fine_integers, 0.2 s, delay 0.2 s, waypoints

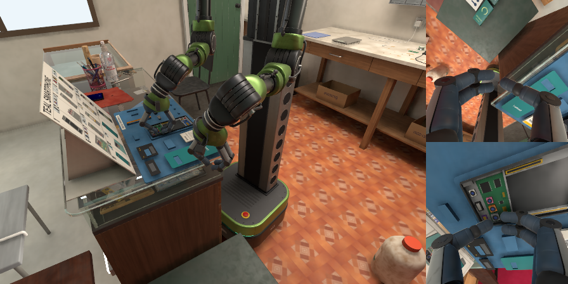R 514 -20 17, 13 7 -99, -90 43 -8, 11, tips 0 -15 129, 12 14 130, -12 14 131. L 534 285 56, 0 0 -100, 41 -91 0, 8, tips 0 13 129, 12 -12 131, -12 -11 131. Base. Camera 862 657 501, -54 -60 -59, -73 69 -3
51433,-1980,1695,-16062,25254,-95,1130,0,-1469,12949,1152,1372,13050,-1151,1372,13066,53418,28550,5641,30689,6582,-61,766,0,1318,12950,1152,-1175,13065,-1152,-1141,13051,0,0,0

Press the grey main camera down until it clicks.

50593,-2287,1895,-19850,24195,559,1226,0,-1507,12946,1152,1329,13039,-1151,1339,13092,53411,28580,5663,30693,6582,-58,832,0,1317,12943,1151,-1150,13050,-1151,-1166,13066,-15,13,0
